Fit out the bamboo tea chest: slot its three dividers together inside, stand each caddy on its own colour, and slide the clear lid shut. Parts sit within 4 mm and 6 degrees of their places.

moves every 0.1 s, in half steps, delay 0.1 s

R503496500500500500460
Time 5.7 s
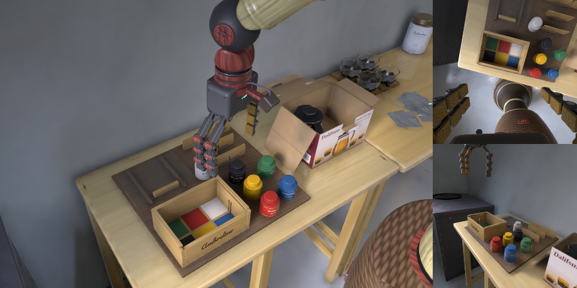C542 R508637398500600500562500578132e583505359

R501498508500504500460
R498500523500512500460
R494506551500526500500
R488510579500542500460
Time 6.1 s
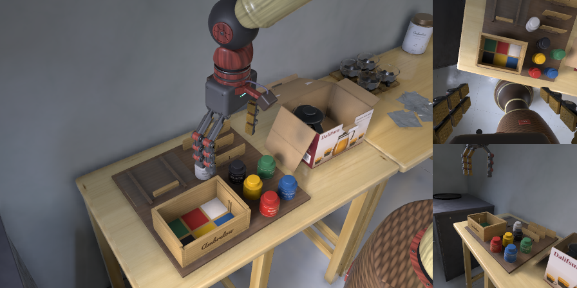C542 R507637400500600500566500575127e582505360

R486514602500554500460
R483514612500560500460
R483514615502562501460
R482512614502562501460
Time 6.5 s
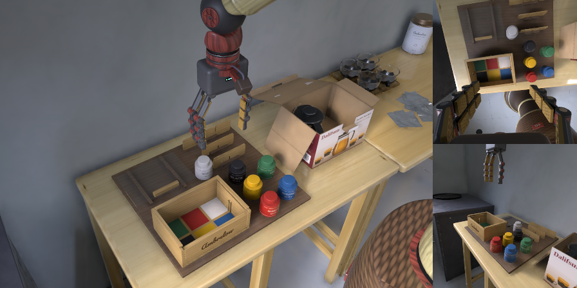C542 R504641421501600499589500545093e574510370

R483512612502562501460
R482514614503562500460
R483516615503562500460
R480516616503562500460
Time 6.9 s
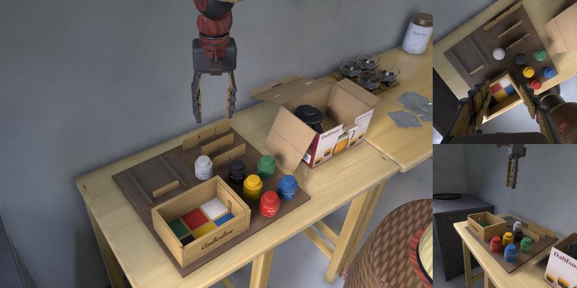C542 R499644443501600499600500504057e567517384

R482520614502562501468
R481528611502560501500
R483540605502558501500
R484552601503556500500
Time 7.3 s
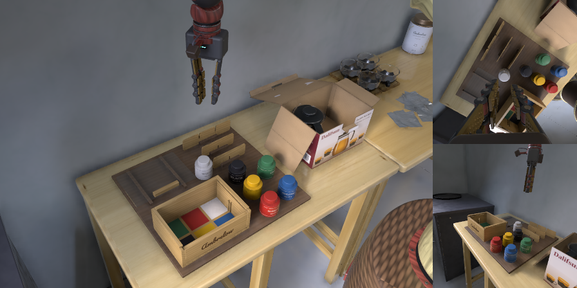C542 R495649466500600498593499463021e560528398

R487566590503554500500
R485578579503550500500
R489592564503542502500
R490600550503534502500
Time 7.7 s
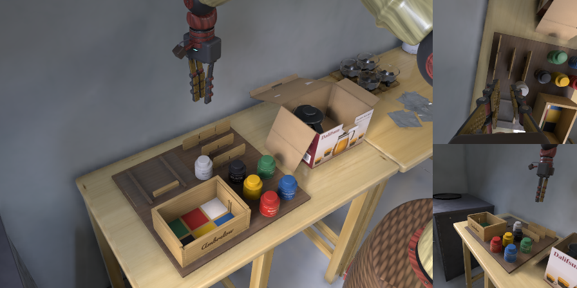C542 R492664484501600498573498432020e554545412

R494606535504528501500
R496606522503522500500
R499590512502514501500
R499564504502508501500
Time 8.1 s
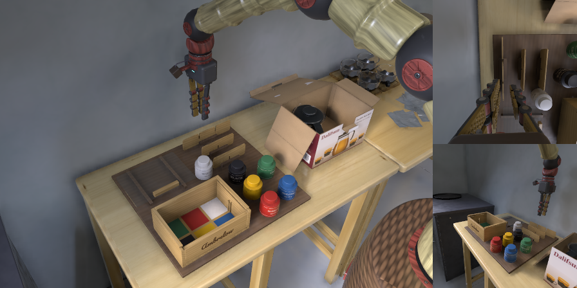C542 R491685491501600499560498420020e549561421

R500532500
R501510496
hold
R500496497
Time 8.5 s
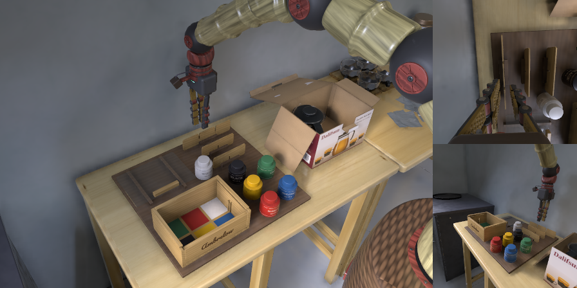C542 R490692492500600499558499418020e548567423

hold
hold
hold
R502494497
R504492495
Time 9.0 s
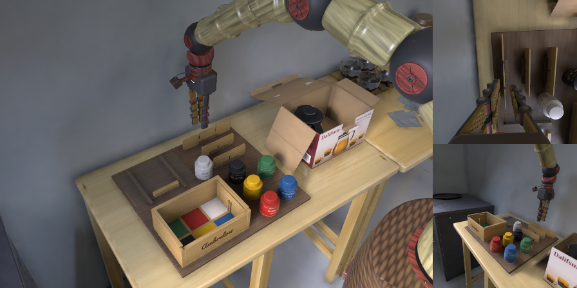C542 R490692492500600499558499419020e548567423

hold
hold
hold
R498512499
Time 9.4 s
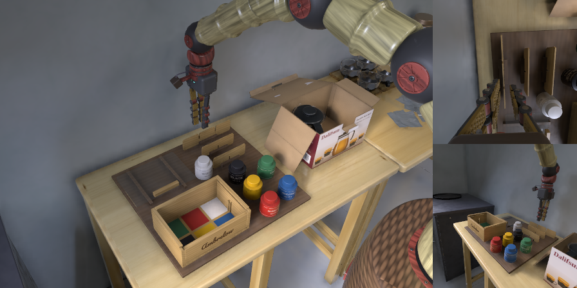C542 R491691492500600499558499419020e548567423

R497528500
R498544499
R500544500
R501538498
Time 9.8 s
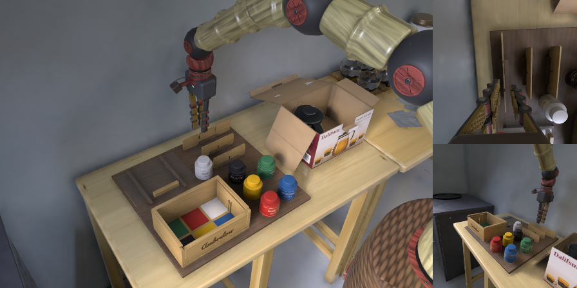C542 R490697492500600499558499419020e547571424

R501528498
R501514498
hold
R501496498
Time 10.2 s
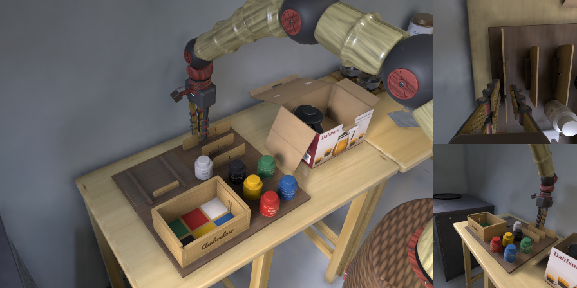C542 R490704492500600499558499419020e546576425

hold
hold
R501496498500500500480
hold
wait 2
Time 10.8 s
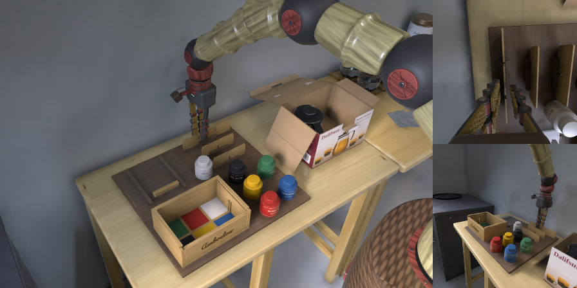C542 R490704492500600499558499419018e546576425

hold
hold
hold
hold
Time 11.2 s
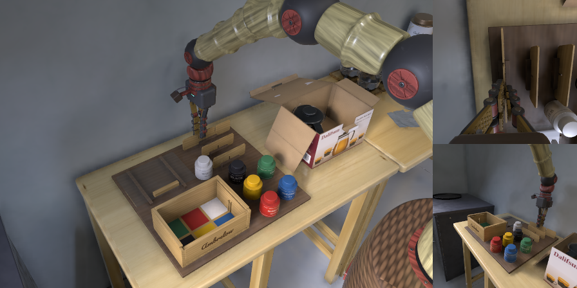C542 R490704492500600499558499419003e546576425

R501486498
R501470498
R500442493
R502412484
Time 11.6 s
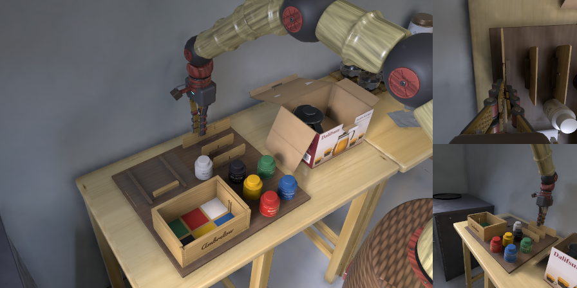C542 R490701492500600499558500419002e546574425

R500398463
R499404434
R498432406
R496460389
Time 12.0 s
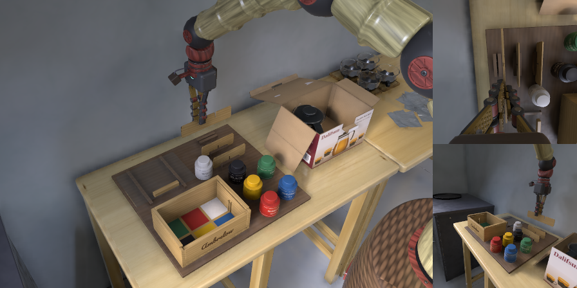C542 R490683483500600500558500419002e549558418

R498484380
R497496378
R497496378
R500498377
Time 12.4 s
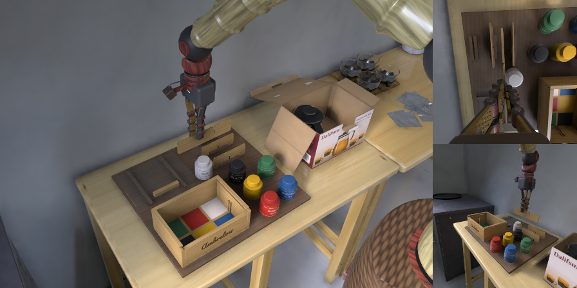C542 R489680460500600500558500419002e549545405

R499498379
R499498379
R499498379
R500498380
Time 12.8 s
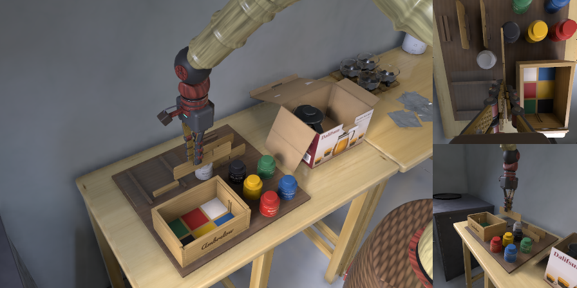C542 R488680435500600500558500419002e549537393

R499498382
R499498384
R500498400500502500500
R501498428
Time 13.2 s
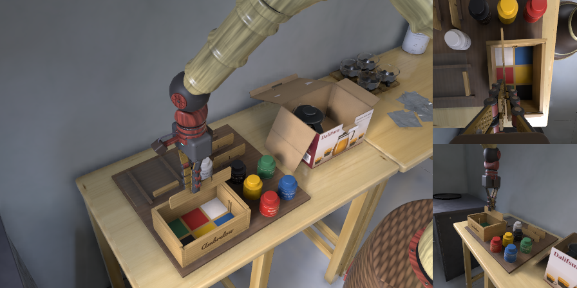C542 R488680412500600500558500419002e548532380

R501496458
R501498486497500500500
R501496498
hold
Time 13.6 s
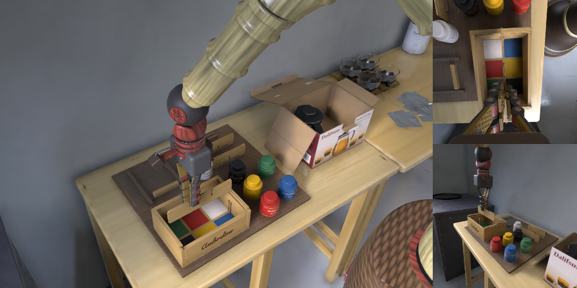C542 R488681404500600500557500418002e548530375

hold
hold
hold
R503496502
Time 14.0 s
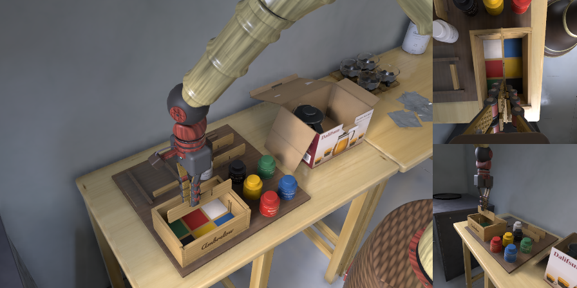C542 R488681404500600500557500418002e548530375

hold
hold
hold
R502510501
R502524501
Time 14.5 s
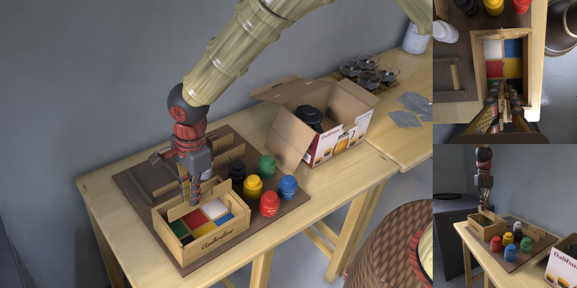C542 R488680404500600500557500418002e548530375

R502540501500498503500
R502544501
R504542501
R504536501
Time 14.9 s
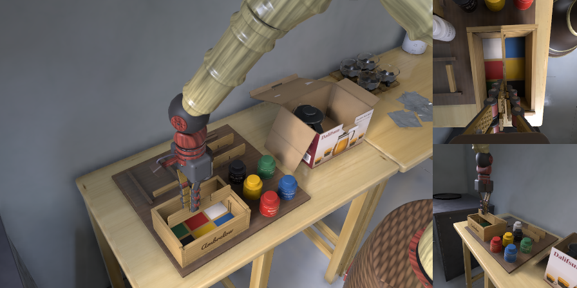C542 R487688405499600500558500419002e545534377

R503532500
R503532500
R503532500500500500500
R503532500
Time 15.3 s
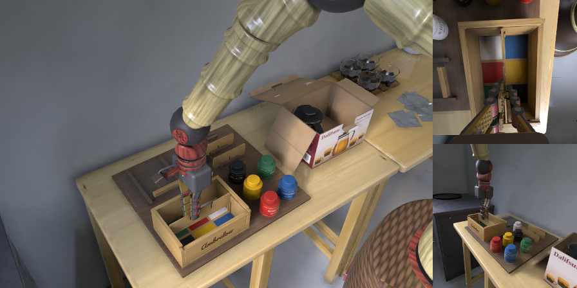C542 R488695404499600500558500419002e541539379

R503528500
R503524500
R503514500
hold
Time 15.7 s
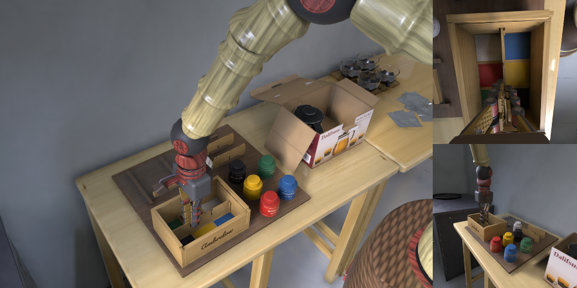C542 R488702404500600500558500419002e538544380

hold
R503498500500500500514
hold
hold
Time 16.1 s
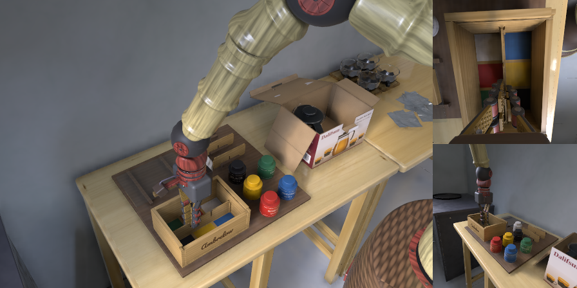C542 R487703404499600500558500419002e538544380

hold
hold
hold
R503488500
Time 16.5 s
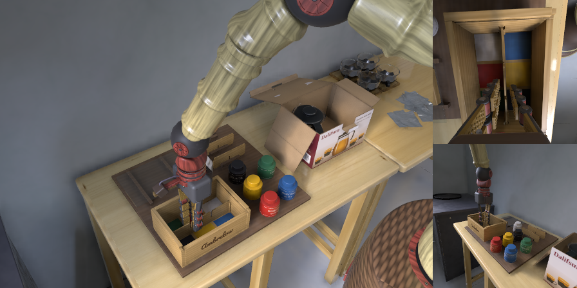C542 R487703404500600500558500419020e538544380

R502474501
R503448510
R506424525
R510420550
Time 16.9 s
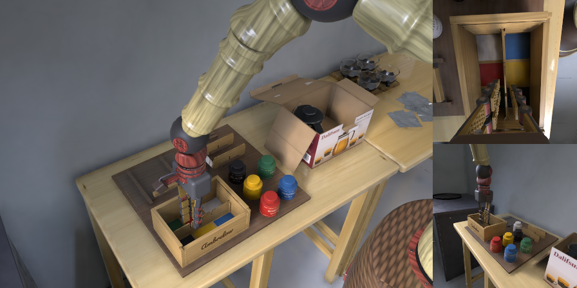C542 R487698405500600500558500419020e540541380

R514438581
R516464602
R517486613
R517496613
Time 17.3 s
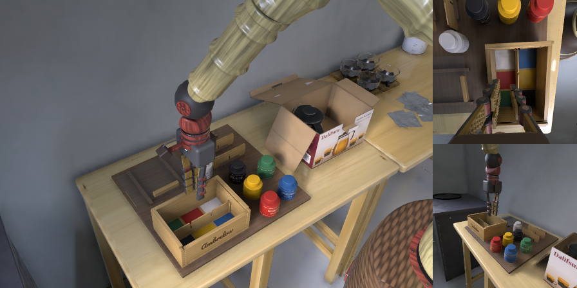C542 R490686419499600500558500418020e547536385

R519498612
R519496612
R520496613
R520500613
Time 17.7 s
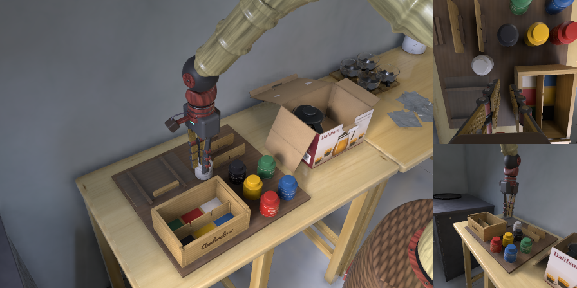C542 R492686442500600499558500418020e549540396

R517504613
R517512610
R516520605
R515524586502502501500
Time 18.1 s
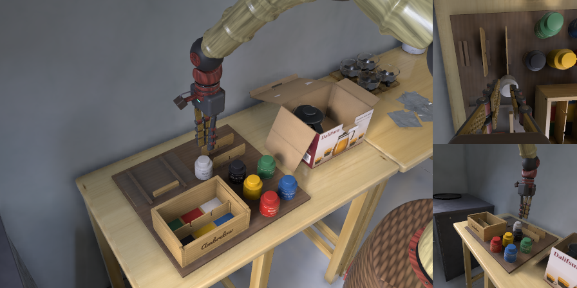C542 R496687465500600499558500418020e551548408

R511520558
R506512532
R503502510
hold
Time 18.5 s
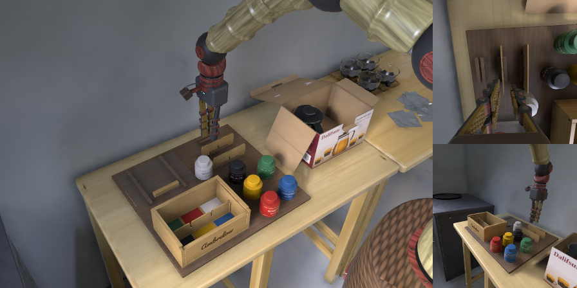C542 R498692478499600499557500418020e552556416

hold
hold
hold
hold
R500498497
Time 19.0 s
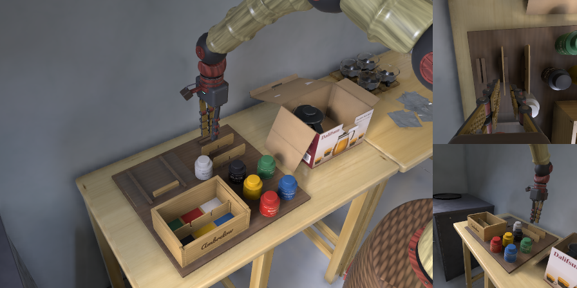C542 R498692479499600500557500418020e552556416

hold
hold
hold
R500510500
R500526500501498498500
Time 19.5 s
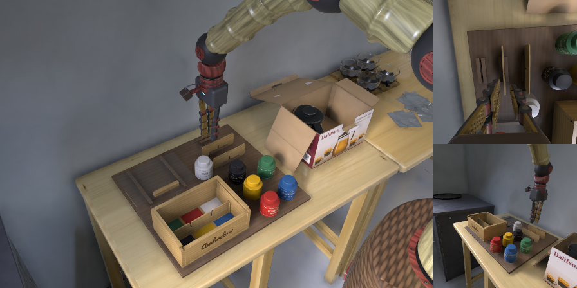C542 R498692479499600500557500418020e551556416

R500542500
R500542500
R501538498
R501528498
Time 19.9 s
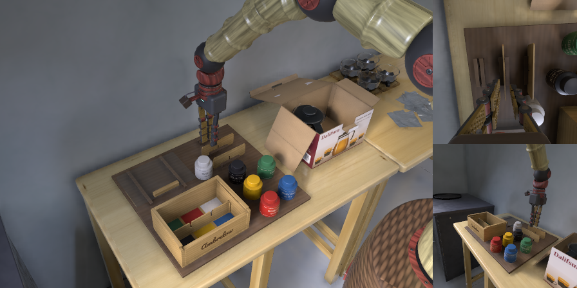C542 R497700479500600500558500418020e549561418

R502514497
R501502498
hold
hold
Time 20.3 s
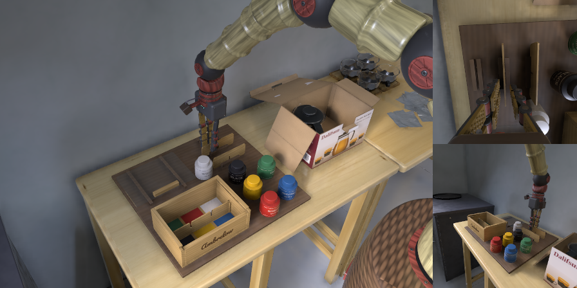C542 R497704479500600500558500418020e549564419

R501496498500500500480
hold
hold
hold
hold
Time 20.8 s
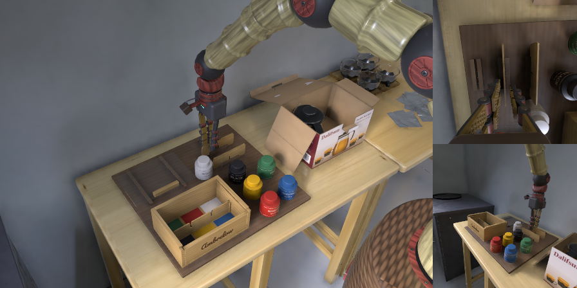C542 R497704479500600500558500418014e549564419

hold
hold
hold
R501494498
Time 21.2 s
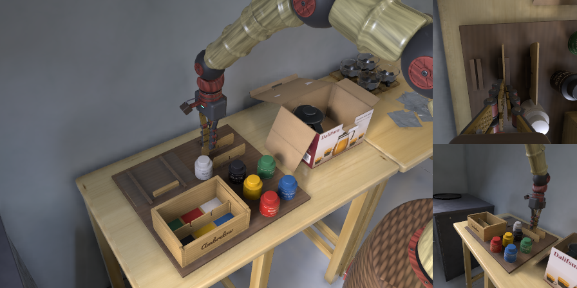C542 R497704479500600500558500418002e549564419

R501480498
R501460498500498500500
R501426498500482500500
R500404493499464502500
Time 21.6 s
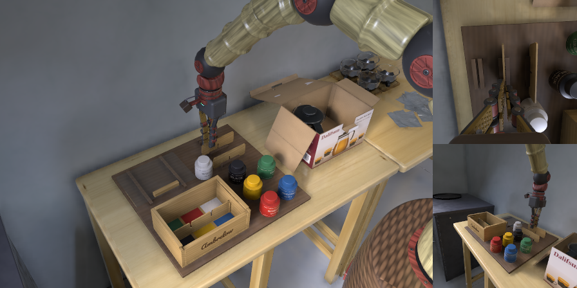C542 R497701479500600500558500419002e549562418

R499400472499446502500
R496418442498438499500
R492448411501436498500
R489472392500438500500
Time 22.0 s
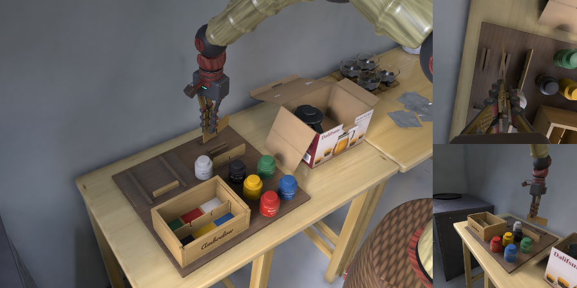C542 R497683474499600500581501442002e553549412

R490490380498442499500
R490494380498446499500
R490498380498448499500
R490498380497448500500
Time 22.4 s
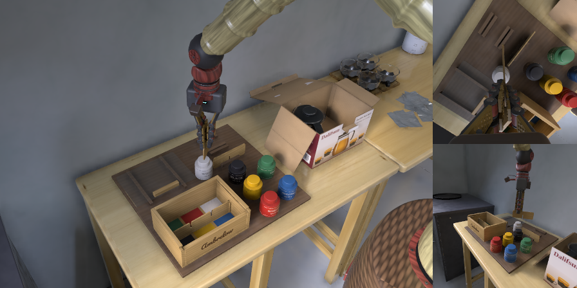C542 R495680451500600501598500479002e552539399

R490498380499448502500
R492498381499448502500
R492498381500448500500
R491498383498448499500
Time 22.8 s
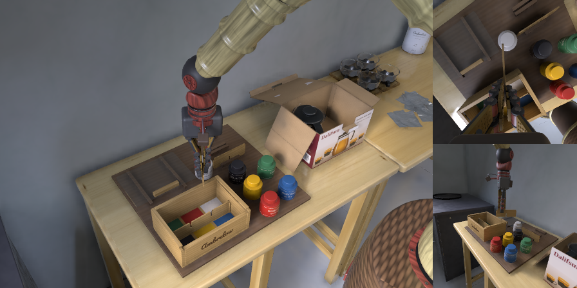C542 R492680427499600501599501515002e551533386

R490498387498448499500
R491498396497452500500
R496498419497464500500
R499496449499476502500
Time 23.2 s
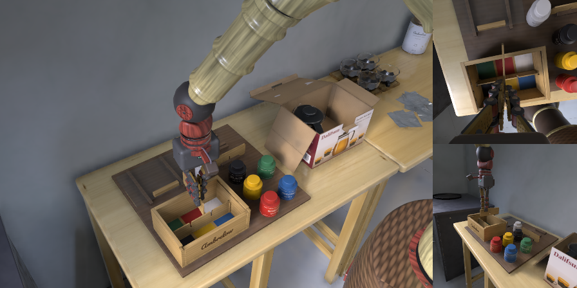C542 R490681404500600501587500549002e550530375

R500496477
R500498493
hold
hold
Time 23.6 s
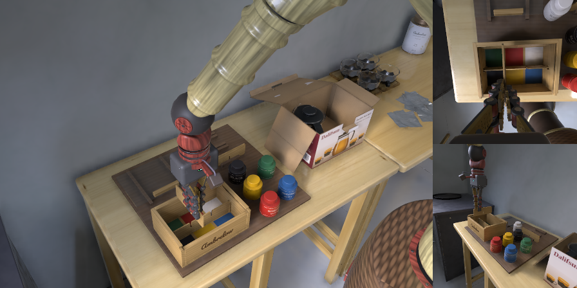C542 R490681397499600501581500558002e550529371

R503496500500500500500
R504502501
R504516501
R504532501498500499500
